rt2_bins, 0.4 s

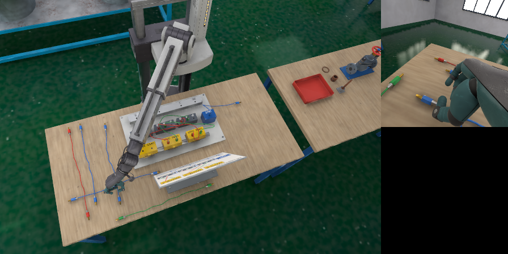R 690 -575 847, 45 -8 -89, -2 -100 8, 10, tips 17 27 104, 18 68 105, 6 36 87, -9 32 78, -19 32 71. Base. Camera 1043 -406 2276, -38 23 -90, 35 93 9

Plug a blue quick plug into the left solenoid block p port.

0 129 130 116 135 129 125 229 128 128 128 128 128 128 128 128 128 128 128 128 128 128 128 128 128 128
